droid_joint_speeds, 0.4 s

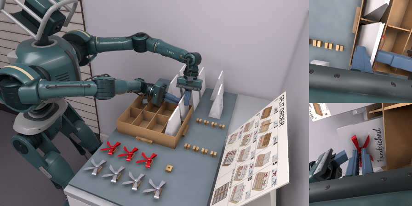R joints 88 -24 -119 62 -157 86 26, 578 153 126, 97 -13 -19, -19 3 -98, 7. L joints 96 19 -101 45 -66 82 -74, 624 149 128, -1 -26 -97, -99 13 -2, 0. Torso joints 338. Base. Camera 731 -839 778, -22 80 -55, 96 27 1

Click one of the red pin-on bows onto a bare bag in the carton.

[0.02, 0.01, 0.01, 0.10, 0.00, 0.08, 0.03, 0.94, -0.02, -0.09, 0.01, -0.17, 0.01, 0.03, -0.07, 1.00, 0.000, 0.000, 0.000, 0.000]
